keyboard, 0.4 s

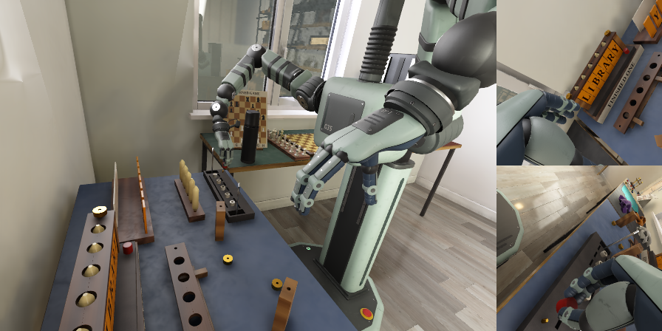R -46 389 871, -3 100 -1, 39 0 -92, 10, tips 12 26 104, 19 48 105, 5 51 105, -9 36 47. L 125 153 266, -1 100 0, 99 1 17, 81, tips 13 10 103, 18 -89 104, 3 -89 105, -11 -90 102. Base. Camera 463, 4 41 91, 99 -10 0

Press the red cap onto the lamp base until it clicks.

R> a4 f15 w8 x10 thumb 1 -3 2 index 1 2 1 middle 0 2 1 ring 0 0 1
